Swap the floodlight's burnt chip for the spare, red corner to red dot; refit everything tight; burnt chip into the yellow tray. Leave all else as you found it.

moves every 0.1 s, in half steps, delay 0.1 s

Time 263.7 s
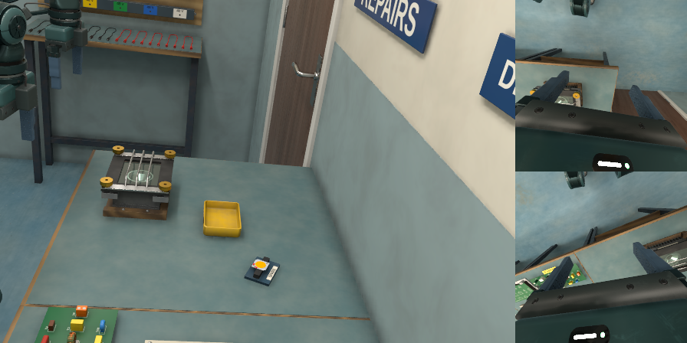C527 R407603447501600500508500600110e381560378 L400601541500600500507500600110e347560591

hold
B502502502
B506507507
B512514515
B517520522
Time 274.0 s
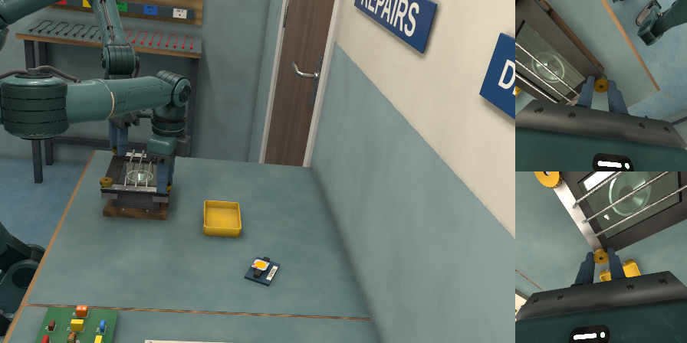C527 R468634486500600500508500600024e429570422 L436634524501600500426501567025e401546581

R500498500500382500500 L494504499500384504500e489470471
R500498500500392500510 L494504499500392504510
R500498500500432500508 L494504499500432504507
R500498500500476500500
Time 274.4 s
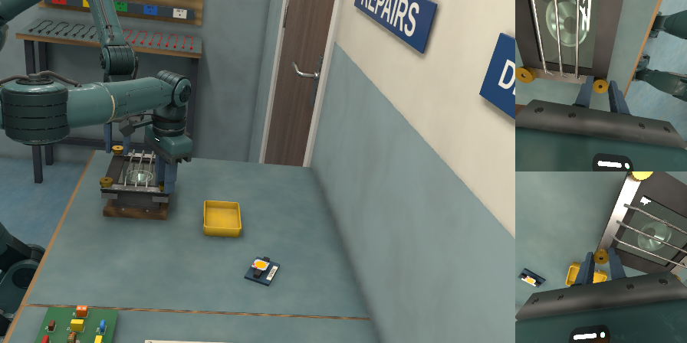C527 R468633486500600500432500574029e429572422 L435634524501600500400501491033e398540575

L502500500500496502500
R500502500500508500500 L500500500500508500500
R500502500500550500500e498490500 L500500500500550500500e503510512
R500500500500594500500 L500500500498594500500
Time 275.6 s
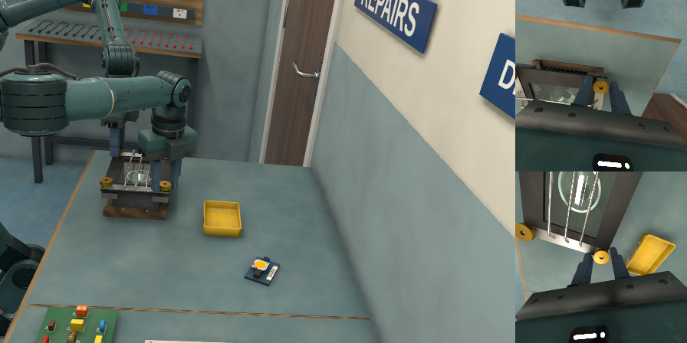C527 R468634486500600500586500552032e429569422 L435634524500600500512500599032e402552585

R500500500500618498500 L502500500500616498500
R500500500500616498500 L502500500500616498500e505522512
R500500500500616500500 L500500500500616498500
R500500500498618500500 L500500500498618498500e503520510
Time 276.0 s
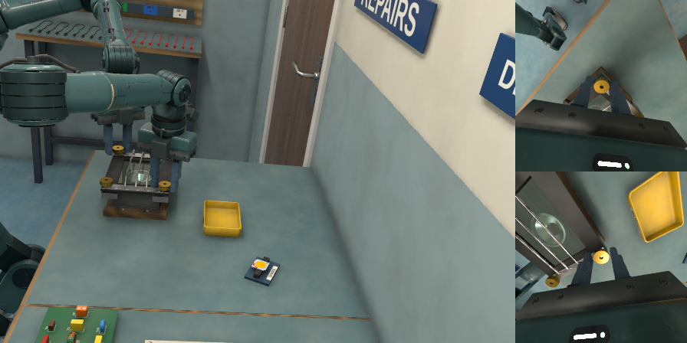C527 R468633486500600500589500455032e429566423 L435634524500600500590500543032e404559588

R500500498498618500500 L500500500498618498500
R500500500500616498500e498484504 L500500500500616498500e503516506
R500500500500616498500 L500500500500616498500
R500500500498618500500 L500500498500618498500e502516504
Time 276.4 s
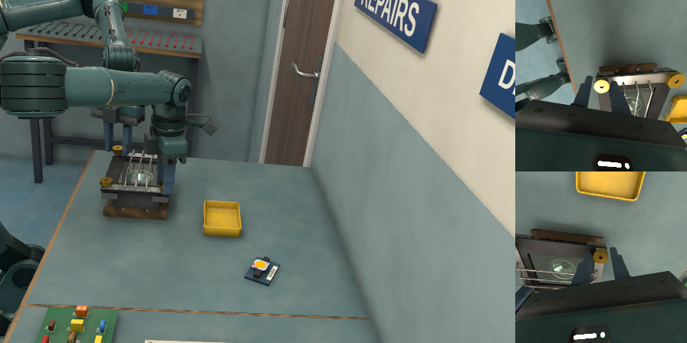C527 R468633486500600500521500402032e428563424 L435634524500600500590500457032e404563590

R500500500498618500500 L500500500500618496500
R500500500500618500500 L500500500500618496500e501514506
R500500500500616500500 L500500500500616498500
R500500500498608500485e497480508 L500498500500608498485e502512504
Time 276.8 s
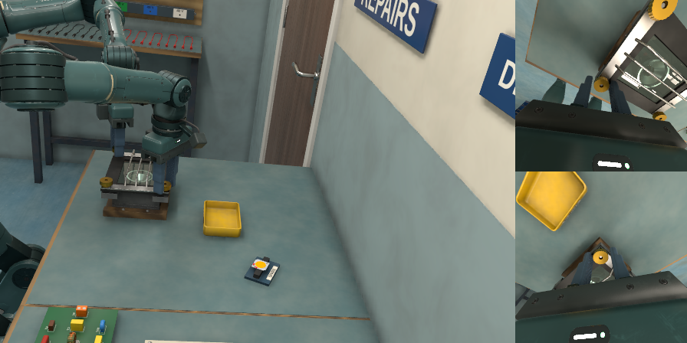C527 R468633486500600500446500416032e428562425 L435634524500600500533500406032e405565590

R500500500498568500500 L500500500500568500500
R500500500500524500500 L500500500500524500500
hold
R498500500500490500500 L500500500500490500500
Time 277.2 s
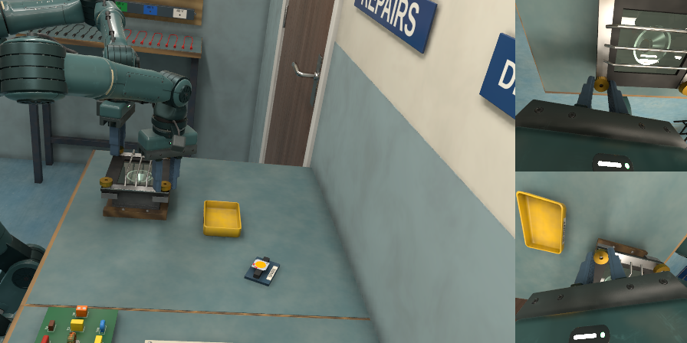C527 R468634486500600500416500445024e428559426 L435634524500600500492500400025e405567591

R498500500500450500500 L500500500500450500500
R498500500500406500490 L500500500500406502500e498484496
R498498500500386500500 L500500500500386502500
R498498500502382502500 L500502500500384502500
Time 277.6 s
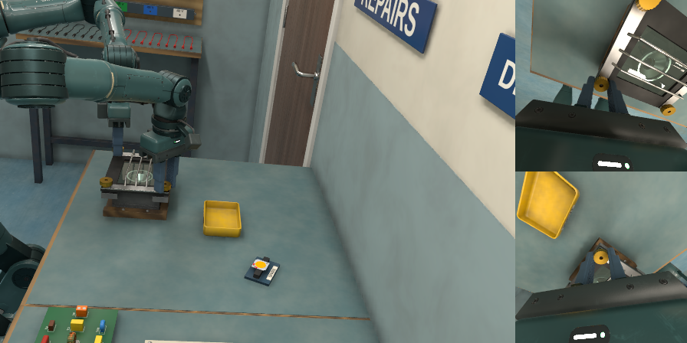C527 R468634486500600500451500413024e428560425 L435634524500600500540500408025e405566591

R498500500502382502500 L500502500500384502500e498484496
R498500500502380502500 L500502500500382504500
R498500500502380502500e500508496 L498502502500382504500e497480492
R498500500502382502500 L498502502500382504500
